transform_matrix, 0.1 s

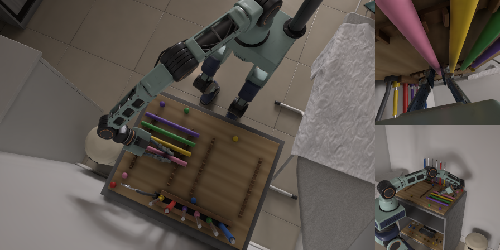R 614 17 41, -18 74 -64, -97 -23 0, 18. Base. Camera 647 159 1100, -17 -14 -97, -60 80 -1
matrix: 0.148 -0.973 -0.179 0.614 -0.628 -0.232 0.743 0.017 -0.764 0.003 -0.645 0.041; gripper: 0.018
base: 0.000 0.000 0.000

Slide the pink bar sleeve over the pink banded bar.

matrix: 0.157 -0.973 -0.171 0.614 -0.629 -0.232 0.742 0.017 -0.761 -0.009 -0.648 0.052; gripper: 0.013
